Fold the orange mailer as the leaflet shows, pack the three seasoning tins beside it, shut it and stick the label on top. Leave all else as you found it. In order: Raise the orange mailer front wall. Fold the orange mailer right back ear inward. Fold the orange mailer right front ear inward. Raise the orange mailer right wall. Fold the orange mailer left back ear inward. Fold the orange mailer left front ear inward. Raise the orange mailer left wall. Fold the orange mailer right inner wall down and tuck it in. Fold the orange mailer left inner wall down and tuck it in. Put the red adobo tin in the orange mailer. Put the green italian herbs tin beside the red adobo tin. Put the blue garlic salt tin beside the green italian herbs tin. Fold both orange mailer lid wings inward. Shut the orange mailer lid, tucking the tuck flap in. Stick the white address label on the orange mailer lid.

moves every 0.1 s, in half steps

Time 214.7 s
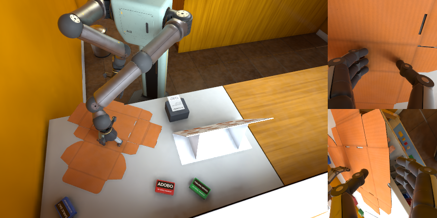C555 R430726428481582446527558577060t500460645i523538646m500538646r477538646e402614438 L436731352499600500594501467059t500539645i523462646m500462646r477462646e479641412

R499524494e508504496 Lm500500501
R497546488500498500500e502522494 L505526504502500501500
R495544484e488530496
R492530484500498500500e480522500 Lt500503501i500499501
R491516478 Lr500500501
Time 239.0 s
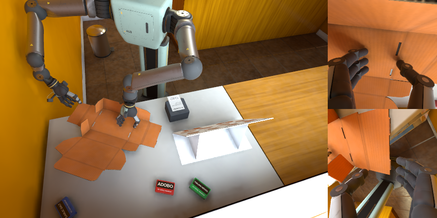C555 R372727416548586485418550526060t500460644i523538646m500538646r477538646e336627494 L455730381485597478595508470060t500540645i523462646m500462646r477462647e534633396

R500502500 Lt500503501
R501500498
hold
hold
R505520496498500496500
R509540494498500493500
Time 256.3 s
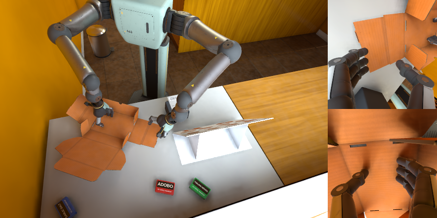C555 R420732389500600501530499595059t500461645i523538647m500538647r477537646e382628442 L497720369454587516427453549059t500539645i523462647m500462646r477462647e575621409

L524516505503506492500e500510497
L512516501506506495500
Rr500498501 L501522498511508498500
Rt500497501 L498528499514508498500
L497528498511504498500
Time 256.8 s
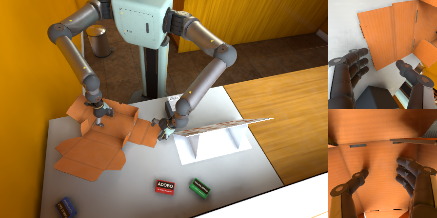C555 R420732388500600502530498595060t500461644i523538647m500538647r477537647e382628442 L499726369458587526428451549059t500539645i523462647m500462646r477462647e570624406

L496524499
Rr500499500 L497512500503500500500
L499506502r500499500
Li500499500
Lm500499501r500498500
Li500498500
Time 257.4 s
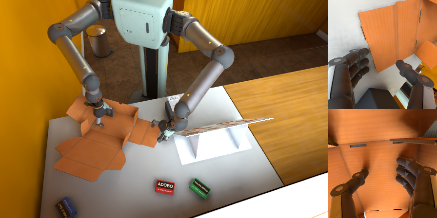C555 R420732389500600502530498595060t500460645i523538647m500538647r477537646e382628442 L499727369458587528428450549058t500539645i523463646m500463646r477464646e567626405

L492502504503500502500r500497500
L484502505504500505500i500497500
Rr500500501 L479500505505500506500
L482498504504500508500m500498501r500498501
Rt500497501 L486494505499502512500r500499501
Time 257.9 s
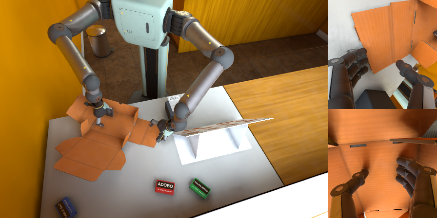C555 R420732389500600502530498595059t500461645i523538647m500538647r477537647e382628442 L497727370455584529430446547060t500539645i523458646m500461647r477461647e567627405

L492488504494502518500m500500499r500501500
L496484505487502525500i500505501m500501499
Rr500501501 L500484507481504529500i500508501
L500482507477504531500i500510500
Ri500499500 L498482506479500529500i500513500
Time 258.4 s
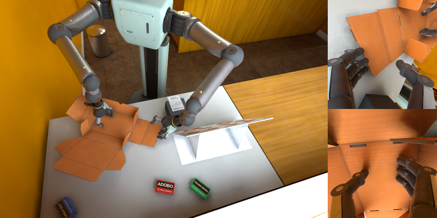C555 R420732388500600502531498595059t500461645i523538647m500538647r477538647e382628442 L497723371437576518443440556059t500539645i523454647m500462646r477462646e581629413

L492486504488486523500i500515499
L493492500499472519500i500506499
L494496498503466517500i500499500
L492496497503462517500i500496500
L492496497504462518500
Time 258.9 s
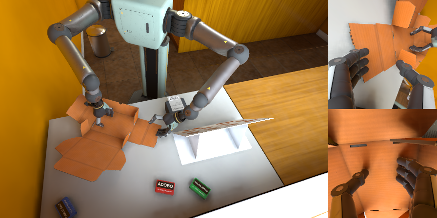C555 R420732388500600501530498595059t500461645i523538646m500538647r477538647e382628442 L495720371423564497441431541059t500539645i523463646m500462646r477462646e593635423

L491496498505462516500i500498500
L491496498505462516500
L491496498505464514500
Rr500502500 L496498495509472504500
L499498492515478496500
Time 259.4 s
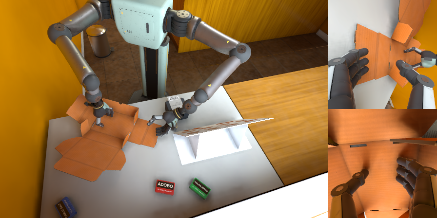C555 R420732388500600501530499595060t500461645i523538646m500538647r477538646e382628442 L494719369422558477438423517059t500539645i523462646m500462646r477462646e599639430

L500498490519482494500
Rt500496502 L496496492518484493500
Rr500502501 L480488503509492492500e489486484
Rm500499501 L465478514502502491500
L456472515502510487500
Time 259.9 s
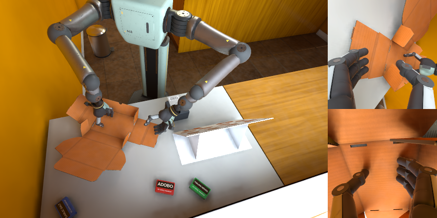C555 R420732388500600501531499595059t500461646i523539646m500539647r477538647e382628442 L489716370428566478432427505059t500539645i523462646m500462646r477462646e597636428

Ri500498501 L455468514507516483500
Rt500495501 L454466511510520480500
L456464509511522476500
Rt500495500m500499500 L454464511511524476500
Ri500498500 L453464513511526476500
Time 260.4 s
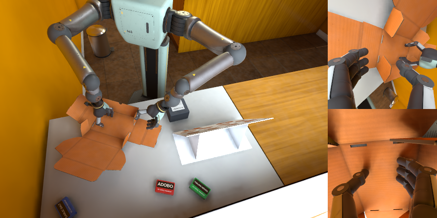C555 R420732388500600501531499595059t500461645i523539647m500539647r477538647e382628442 L478707374440580498421441514059t500539645i523462646m500462646r477462646e584628415

L449466515511526476500
L446470515509524474500
Ri500497501 L439476519506520475500e401448456
Rm500499501 L433480520502516477500e397454464
L433486520498508479500
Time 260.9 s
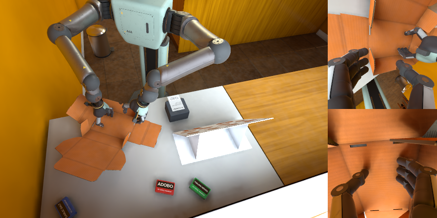C555 R420732388500600501531499595060t500461645i523538646m500538646r477538646e382628442 L463701379460591512413458527059t500539645i523462646m500462646r477462646e560616403

L435494521497502480500
L441502519496500485500
Rr500503501 L449506515496500489500
L471506509498500493500
Rm500499501 L489502502
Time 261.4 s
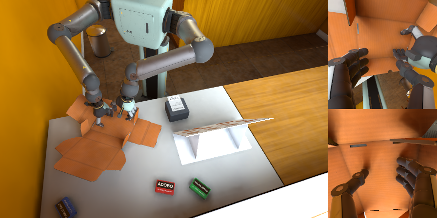C555 R420732388500600501531499595059t500461645i523538647m500538647r477537647e382628442 L451701383470595509409469528059t500539645i523462646m500462646r477462646e541612399

Rt500495500 L498500499
L500500500
Rm500499500
hold
Rr500504501 L521504488499502502500
L561510468498502503500
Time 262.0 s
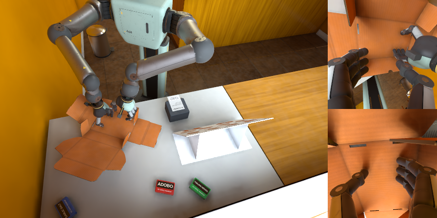C555 R420732389500600502530498595060t500460644i523538647m500538646r477537647e382628442 L453701382470595509409469529059t500539645i523462646m500462646r477462646e543612399

Rt500496501 L589514454498502506500
L597514450497502508500
L598516451497504508500
Ri500498500r500505500 L594518453495504506500e568510523
L589530457495504506500e561514522
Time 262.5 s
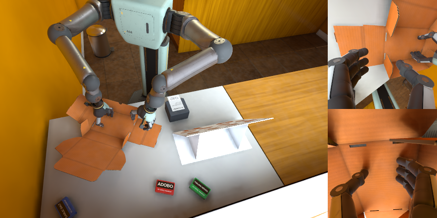C555 R420732389500600502531498595060t500460644i523538647m500538646r477537646e382628442 L478706369464593507412464532059t500539645i523462646m500462646r477462646e563616404

Rr500505501 L585546463496506509500e556526522
Rm500499501r500505501 L576562474497508510500
Rt500496502i500498501 L561566481500508510500
L537562487507508508500
Rr500505501 L513552492515508504500
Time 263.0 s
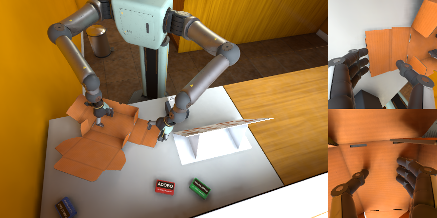C555 R420732388500600501531499595060t500461645i523538646m500538646r477538646e382628442 L496721362456589510419456538059t500539645i523462646m500462646r477462646e573624408

Rt500496501r500505501 L500542497519508501500
L496532499513504502500
L497518498506500502500
Rm500498501 L500508500
Ri500497501
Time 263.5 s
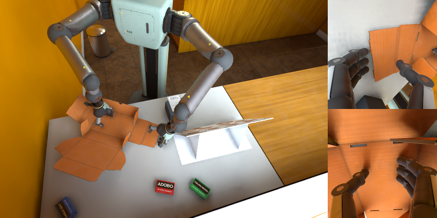C555 R420732388500600501531499595059t500461645i523539647m500539647r477538647e382628442 L496727362455587520421451536058t500539645i523463646m500463646r477463646e567628404

hold
hold
Rr500504501 L490500503502502501500m500499501r500498501
Rt500495500i500497500 L485500504504506505500i500499501
L480498503504508508500m500499501
L483498503503506510500
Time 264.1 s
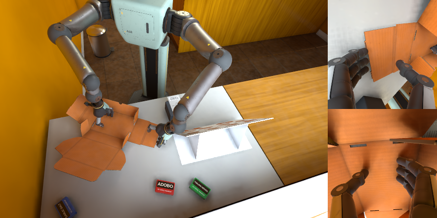C555 R420732388500600502531498595059t500461645i523538647m500538647r477538647e382628442 L495727362454586523423448538059t500539645i523461647m500462647r477462647e566629404

Rr500504501 L488494503496504515500i500501500
L494488505490504520500i500503500
L497486508484504525500i500506500r500501500
Rt500496501 L500484507477504528500i500509500
L500482507473504530500i500511499m500501499
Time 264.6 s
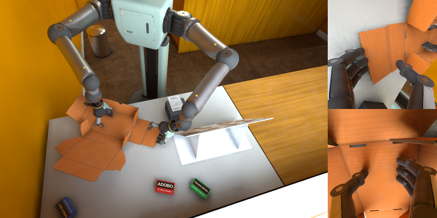C555 R420732388500600502531498595060t500460645i523538647m500538647r477538647e382628442 L495724363440579515434441546060t500539645i523455647m500461647r477462647e577631410

L497482508476500529500i500512499
L492486504487484525500i500513499
L486490502497468520500i500513499
L483494500504460518500i500513499m500499500
L483494500507458518500i500512500
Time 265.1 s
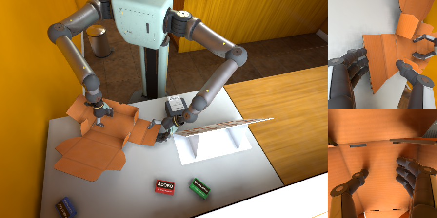C555 R420732388500600502531498595060t500460645i523538647m500538647r477538647e382628442 L494721363426566492437433539059t500539645i523460646m500462646r477462647e591637421

Rm500499500 L482494501507458518500i500512500m500500501
L482492501508460516500r500500499
L485494496520468507500
L489494492531480495500i500505500e483488480
L491494488537486490500i500503500m500503500e473480470
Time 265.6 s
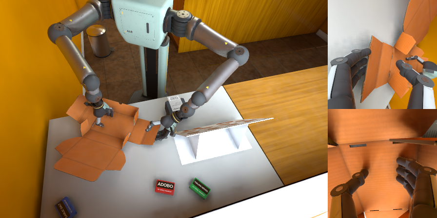C555 R420732389500600502531498595060t500460645i523538646m500538646r477538647e382628442 L492720361427564478433426508061t500539645i523469646m500460647r477461646e594638425

L493496490536486489500i500501500m500503500r500501500
L494498495523492492500i500498501m500503500r500503500
L493496500i500495501
Li500494501r500504500
Rt500497502r500503501 Li500495500m500500499r500504500
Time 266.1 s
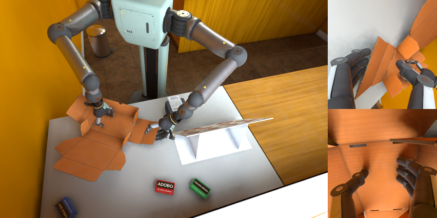C555 R420732388500600501531499595060t500460645i523538646m500538646r477538647e382628442 L492719360432572485429430492058t500539645i523467647m500463647r477461647e590636420

Li500496500
Li500497500m500499500
hold
Rt500496501 L496500499
hold
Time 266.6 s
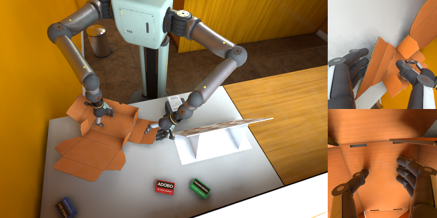C555 R420732388500600501531499595059t500461646i523538646m500538646r477539647e382628442 L492719360432571485429430492059t500539645i523463647m500462647r477462647e590636420

Rt500496500i500497501m500498501
hold
hold
L483490513502508497500
L468482523502516494500
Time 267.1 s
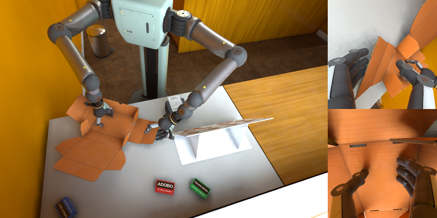C555 R420732388500600502531499595059t500460645i523538647m500538647r477538647e382628442 L491718361432572487428431493059t500539645i523463647m500462647r477462647e589635420

L457476528503522492500
L457472525504524488500
L456466519504526485500
L453462517503528482500
L451462519501530481500
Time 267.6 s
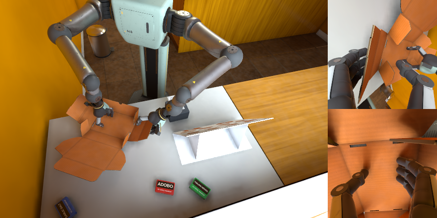C555 R420732388500600502531498595059t500460645i523538647m500538647r477538647e382628442 L480711368440580504421440509059t500539645i523462647m500462647r477462647e579629411

L453462517501530481500
Rr500502500 L449464519499524482500e428454466
Ri500498500m500499500 L443468520497518480500
L439472522497512480500
L432478522495506479500
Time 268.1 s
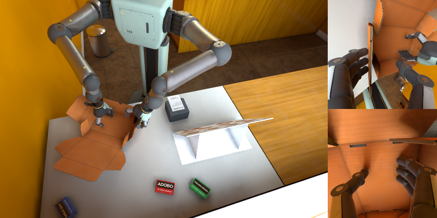C555 R420732388500600501531499595060t500460645i523538646m500538646r477538646e382628442 L466702373456589513415454526059t500539645i523462647m500462647r477462647e560618403

L433486520494500481500
Rr500502501 L436494520495500484500
Rt500497501 L441502519495500486500
L448506516497500490500r500501499
L470504507499500494500
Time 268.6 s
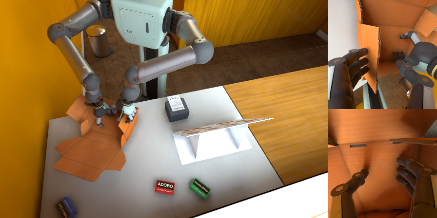C555 R420732388500600501531499595060t500460645i523538646m500538646r477538646e382628442 L450701378469595509410468529059t500539645i523462647m500462647r477462647e540613399

Rm500499501 L489502502
Lr500501500
hold
Ri500498501 L504498498t500498500
L532486491t500495501r500500501
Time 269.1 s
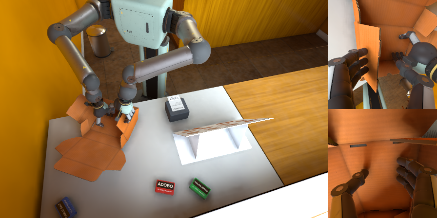C555 R420732388500600501531499595060t500461645i523538646m500538646r477539646e382628442 L449701378470595509409469529060t500539645i523462647m500461647r477462646e538613399

L560470480500498500500t500492501
Rm500498501r500501501 L568456476500488497500t500493500
Ri500497501 L557450477499480494500t500496499i500503500m500504500r500504500
L538460479497482490500t500497499i500504500
L521474481497488490500t500494498i500507499m500507499r500508499e492474507
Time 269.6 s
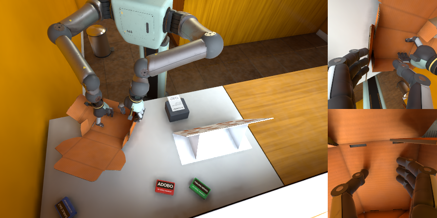C555 R420732388500600501531499595059t500460645i523538647m500538647r477538647e382628442 L464690372473596505406472519049t500531645i523464647m500464647r477464647e549607402

Rt500497500 L509488477496496489500t500493498i500507499m500507499r500507499
Ri500498501 L504498471492502487500t500493498i500507499m500506499r500507499
Rm500499501 L497510460489512484500t500501501i500501500m500501500r500501500
L487524450487518483500t500502502i500503501m500503501r500503501
L476548445495518486500t500499501i500501500m500502500r500502500
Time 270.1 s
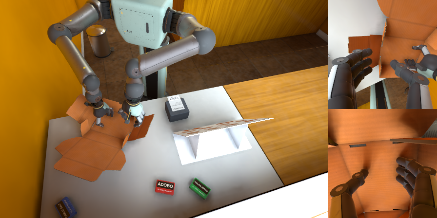C555 R420732389500600502531498595059t500460645i523538647m500538647r477538647e382628442 L465691363485599498405486526039t500527644i523470646m500470646r477471646e539603401

Rt500498501 L468570446506518492500t500485496i500508499m500508499r500509499
L463582445514516495500t500501500i500501500m500502500r500502500
L464580451516512499500t500497500i500502500m500503500r500503500
L476550472t500507502i500499501m500499501r500498501
Ri500499500
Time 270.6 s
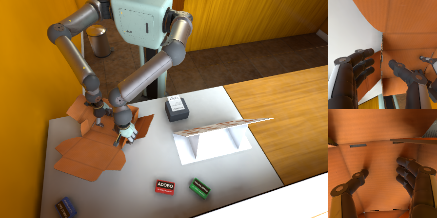C555 R420732388500600502531498595059t500461645i523538647m500538647r477538647e382628442 L457710351489599510408486537030t500523644i523474646m500475646r477475646e513616399

Rm500499500 L501498498t500505501
hold
L500504497500500500500t500499501i500501500m500502500r500502500
L497520498503500500500t500496500i500505500m500505500r500505500
L496538499506500499500m500505500r500505500
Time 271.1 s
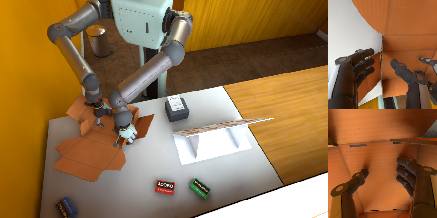C555 R420732388500600501531498595059t500460645i523538646m500538647r477538647e382628442 L457711350489599510408486536032t500526645i523475646m500476647r477476647e512617399

L496546499506502499500t500495500i500505500m500505500r500505500
L494544498506502499500t500495500i500505500m500505500r500506500
L497528498t500495500i500505500m500505500r500505500
Lt500495500i500505500m500505500r500506500
Lt500495500i500505500m500505500r500506500
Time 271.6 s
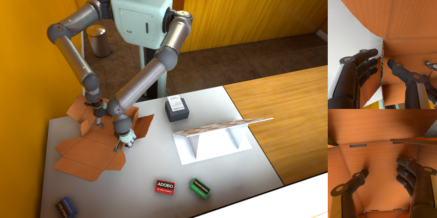C555 R420732388501600501531499595060t500461645i523538646m500538646r477538647e382628442 L456719350490599514408485537018t500519645i523483647m500483647r477484647e507624399

Lt500495500i500505500m500505500r500506500
Lt500495500i500505500m500506500r500506500
Rr500500501 Lt500495500i500505500m500506500r500506500
Lt500495500i500505500m500506500r500506500
Ri500498501 Lt500495500i500505500m500506500r500505500
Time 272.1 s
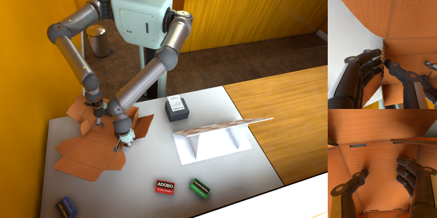C555 R420732388501600501531499595059t500461645i523538646m500538646r477538647e382628442 L456719350490599513408485537003t500512645i523490647m500491647r477492647e507624399

Lt500495500i500505500
Lt500499500i500502500m500501499r500502499
Lt500489494i500505497m500507496r500508496
Lt500478487i500511494m500513493r500514493
Lt500470481i500515492m500517492r500518491
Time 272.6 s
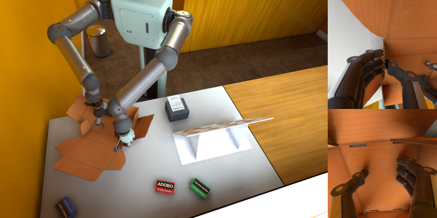C555 R420732388500600502531498595059t500461645i523538647m500538647r477538647e382628442 L456719350490599513408485537000t500510644i523494646m500494646r477495647e507624399

hold
Lt500472482m500516492
Rt500497501
hold
hold
L500500500
Rm500499501 L502500501
hold
Rr500499500
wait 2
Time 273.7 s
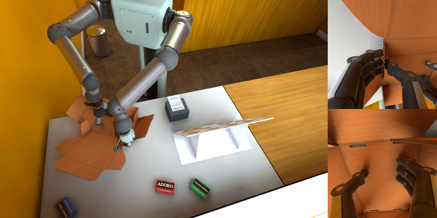C555 R420732388500600501531498595059t500460645i523538647m500538647r477538647e382628442 L456719350490599513408485537000t500509644i523494646m500494646r477495647e507624399

L503502510486498502500
Rt500498501 L506498519472498504500
L508498523465496507500
L505498521465496507500
L503500522465496507500
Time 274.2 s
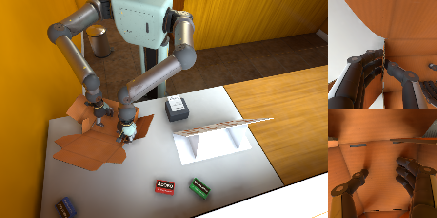C555 R420732388500600501531499595059t500460645i523538647m500538647r477538646e382628442 L457718354486598490408491538000t500509644i523494645m500495646r477495647e526619397

L503502522465496507500
L503504522467496508500
L502506521467496508500
Ri500499501m500500501 L502508521466494509500
L502510521466494509500
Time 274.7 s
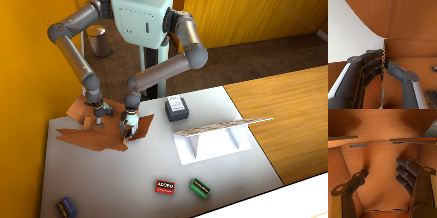C555 R420732388500600501531499595059t500460645i523538647m500538647r477538646e382628442 L458719359480589459407496536000t500509644i523494646m500495646r477495647e537619397

L503512520466496509500
L504512518467496508500
L504514518466496509500
L503514517468498509500
L500510510481498506500e485516496
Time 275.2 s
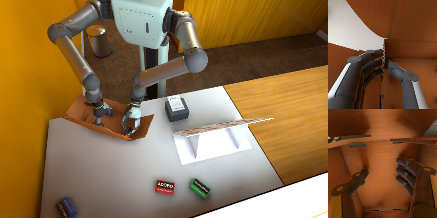C555 R420732388500600501531499595059t500460645i523538647m500538647r477538646e382628442 L459721365475570433406499534000t500509644i523494646m500495646r477495647e537624397

L499506502
L498504499497500500500
Rm500501500
Ri500500501
R499522504t500497500i500502500m500502500r500502500
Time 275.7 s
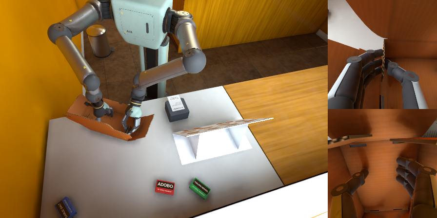C555 R420732388500600501531499595059t500460645i523538647m500538646r477538646e382628442 L459721365475567431406500534000t500509644i523494646m500495646r477495647e536624396

R500500507t500492500i500506500m500507500r500506500
R501470508t500488500i500511500m500512500r500511500
R501442508504498498500t500485500i500514500m500513500r500513500 Li500513494r500518490
R502430511508500496500i500512500m500511500r500511500e506454502
R503434510514500495500t500490500i500510500m500510500r500510500e518448499
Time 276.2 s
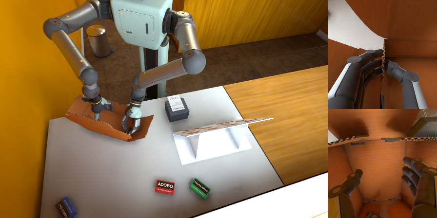C555 R421720390502600506530494595089t500446645i523553647m500553647r477552647e381622443 L459721364475567430406500533000t500509644i523494646m500495646r477495646e536624396

R503440510516500495500i500507500r500507500e529454494
R505456514516500495500e529464494
R504470518516500495500e525472496
R507482525514500495500e518486496
R511492533514500495500e511498496
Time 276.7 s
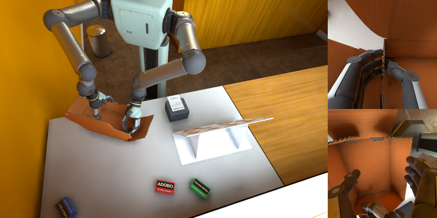C555 R422711395506598520530479593098t500441645i523558647m500558647r477558647e386612443 L459721364475567430406500534000t500509644i523494646m500495646r477495646e536624396

R513504547516500495500e510494497
R517512555519500494500e508502496
R516514552519500494500e502510497
R512514544516500495500
R508518533511500496500
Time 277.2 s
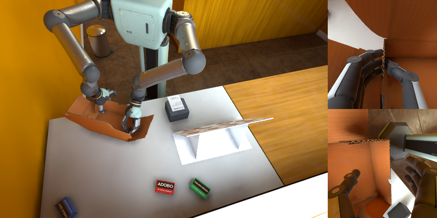C555 R426714407511593535528463589099t500441645i523558647m500558647r477558647e386612443 L459721364475567430406500534000t500509644i523494646m500495646r477495646e536624396

R505522521507500498500
R503530510
R502536501
R500538497
R498536496500500500500
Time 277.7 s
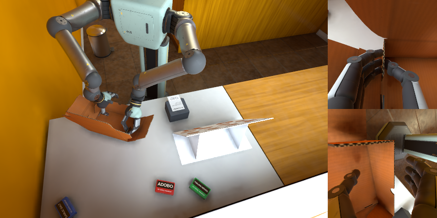C555 R427723408512592537528461588099t500441645i523558647m500558647r477558647e387618441 L459721364475567430406500534000t500509644i523494646m500495646r477495646e536624396

R498530499
R497524500
R499514502
Rt500497500
hold
